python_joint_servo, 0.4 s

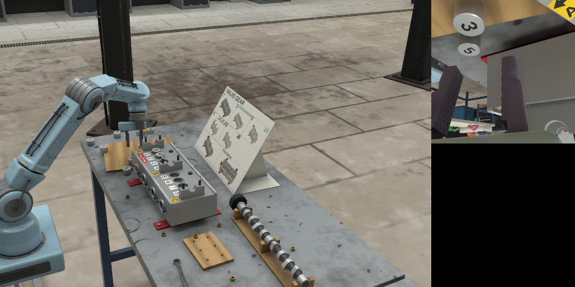R joints -9 40 32 81 -62 100 117, 554 205 100, -9 -32 -94, 98 -21 -3, 40. Torso joints 437. Base. Camera 71 -1447 922, 40 81 -43, 90 -44 1
arm.servo_j([-0.149, 0.691, 0.561, 1.406, -1.086, 1.747, 2.041])
arm.gripper.move(0.040)
torso.move(0.437)
base.move(0.000, 0.000, 0.000)

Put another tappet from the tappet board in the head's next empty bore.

arm.servo_j([-0.225, 0.743, 0.527, 1.397, -1.103, 1.746, 2.164])
